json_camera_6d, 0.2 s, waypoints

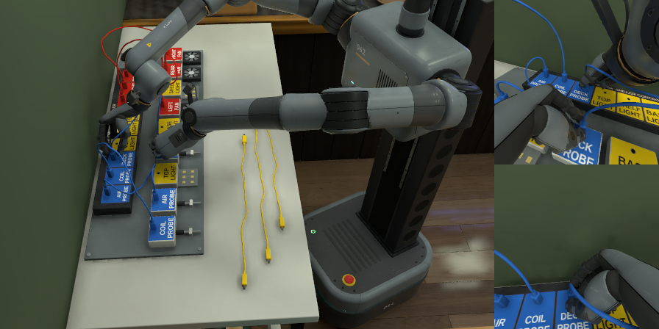R -352 -38 1356, -7 97 23, -94 -14 32, 17, tips 17 31 123, 25 65 125, 6 63 124, -13 40 65. L -227 -52 1375, -31 15 94, 76 -55 33, 0, tips 18 -40 123, 25 -66 128, 6 -44 119, -14 -43 56. Base. Camera 1040, 0 -67 -74
{"right": {"position": [-0.352, -0.038, 1.356], "rotation": [-0.343, 0.192, -0.920, -0.937, -0.139, 0.320], "gripper": 0.017, "thumb": [0.017, 0.031, 0.123], "index": [0.025, 0.065, 0.125], "middle": [0.006, 0.063, 0.124], "ring": [-0.013, 0.040, 0.065]}, "left": {"position": [-0.227, -0.052, 1.375], "rotation": [-0.569, -0.820, -0.058, 0.763, -0.554, 0.333], "gripper": 0.000, "thumb": [0.018, -0.040, 0.123], "index": [0.025, -0.066, 0.128], "middle": [0.006, -0.044, 0.119], "ring": [-0.014, -0.043, 0.056]}, "base": [0.000, 0.000, 0.000]}

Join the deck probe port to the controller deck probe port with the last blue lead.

{"right": {"position": [-0.352, -0.047, 1.356], "rotation": [-0.343, 0.193, -0.919, -0.937, -0.140, 0.320], "gripper": 0.021, "thumb": [0.017, 0.028, 0.123], "index": [0.025, 0.066, 0.124], "middle": [0.006, 0.065, 0.125], "ring": [-0.013, 0.040, 0.067]}, "left": {"position": [-0.224, -0.054, 1.367], "rotation": [-0.565, -0.824, -0.048, 0.769, -0.546, 0.333], "gripper": 0.015, "thumb": [0.017, -0.030, 0.123], "index": [0.026, -0.071, 0.125], "middle": [0.006, -0.060, 0.122], "ring": [-0.014, -0.041, 0.060]}, "base": [0.000, 0.000, -0.001]}
